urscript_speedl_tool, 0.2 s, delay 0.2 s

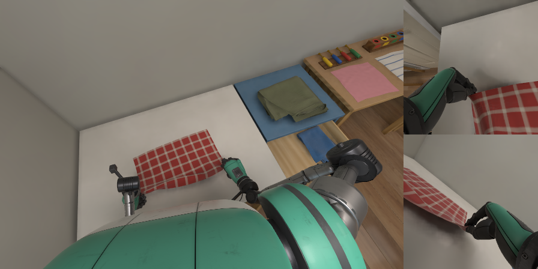R 29 852 331, -28 82 50, -39 -57 72, 0, tips 15 44 124, 22 50 126, 8 51 125, -13 47 122, -28 49 109. L -354 849 214, 18 90 40, 65 -41 63, 0, tips 13 -53 122, 22 -54 127, 3 -49 126, -12 -47 122, -28 -49 109. Base. Camera 1714, -8 86 51, 100 9 0

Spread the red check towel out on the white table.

speedl(in_tool([0.004, -0.043, 0.030, 0.06, 0.00, 0.00]), a=5) # right
rq_move(254) # right
set_thumb([0.000, 0.000, 0.000]) # right
set_index([0.000, 0.000, 0.000]) # right
set_middle([0.000, 0.000, 0.000]) # right
set_ring([0.000, 0.000, 0.000]) # right
set_little([0.000, 0.000, 0.000]) # right
speedl(in_tool([0.007, -0.019, 0.053, 0.00, 0.00, 0.00]), a=5) # left
rq_move(255) # left
set_thumb([0.000, 0.000, 0.000]) # left
set_index([0.000, 0.000, 0.000]) # left
set_middle([0.000, 0.000, 0.000]) # left
set_ring([0.000, 0.000, 0.000]) # left
set_little([0.000, 0.000, 0.000]) # left
set_base([0.000, 0.000, 0.00])
